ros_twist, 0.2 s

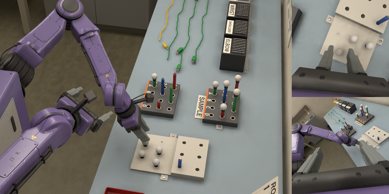R 370 68 411, 20 88 -44, 85 -38 -37, 94. L 469 299 69, 45 8 -89, 18 -98 0, 36. Camera 656 -788 1264, -12 72 -68, 99 16 0

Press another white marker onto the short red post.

right_twist: {linear: {x: 0.000, y: 0.000, z: 0.000}, angular: {x: 0.00, y: 0.00, z: 0.00}}
right_gripper: {position: 0.094}
left_twist: {linear: {x: -0.001, y: 0.000, z: -0.066}, angular: {x: 0.00, y: 0.00, z: 0.00}}
left_gripper: {position: 0.036}
